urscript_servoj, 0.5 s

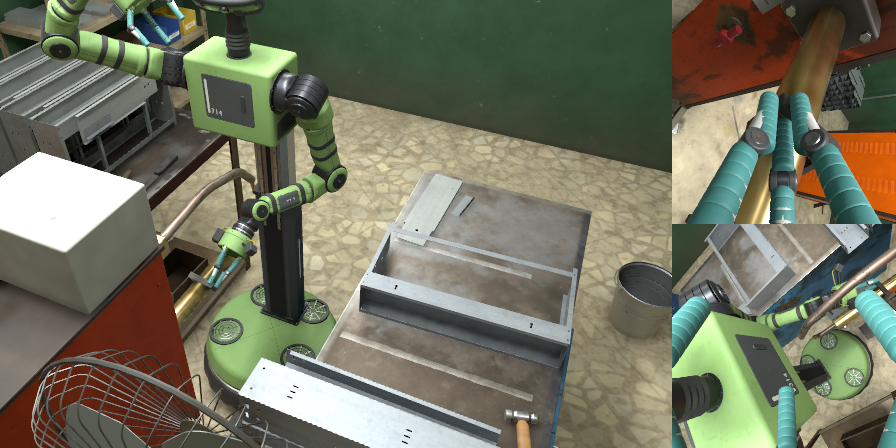R joints 117 40 -41 107 -48 89 19, 272 -49 760, 10 75 -66, 98 -18 -5, 102. L joints -20 8 -22 119 -25 -39 -66, 451 112 175, 88 -10 -46, 45 -12 88, 11. Torso joints 905. Camera 1347 854 1327, -70 -30 -64, -41 91 1
servoj([2.0463, 0.7043, -0.7230, 1.8739, -0.8378, 1.5559, 0.3253]) # right
rq_move(0) # right
servoj([-0.3479, 0.1436, -0.3867, 2.0835, -0.4340, -0.6859, -1.1598]) # left
rq_move(227) # left
set_torso([0.905])

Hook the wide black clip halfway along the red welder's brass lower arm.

servoj([2.0446, 0.7063, -0.7222, 1.8734, -0.8372, 1.5569, 0.3232]) # right
servoj([-0.3459, 0.1423, -0.3875, 2.0815, -0.4346, -0.6868, -1.1602]) # left
rq_move(201) # left
